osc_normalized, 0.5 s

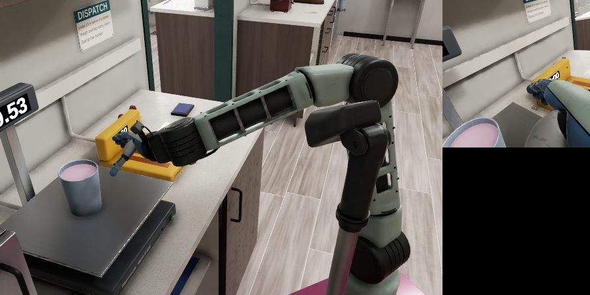R 564 523 237, 23 80 -55, 96 -27 1, 81, tips 13 -31 89, 17 110 90, 4 111 91, -10 110 88, -25 104 72. Camera -257 630 753, 77 -37 -52, -43 -90 1

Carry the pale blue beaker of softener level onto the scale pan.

[-0.056, -0.173, 0.205, 0.000, 0.000, 0.000, -1.00, 0.006, -0.002, -0.005, 0.000, 0.000, 0.000, 0.000, 0.000, 0.000, 0.000, 0.000, 0.000, 0.000, 0.000, 0.000]
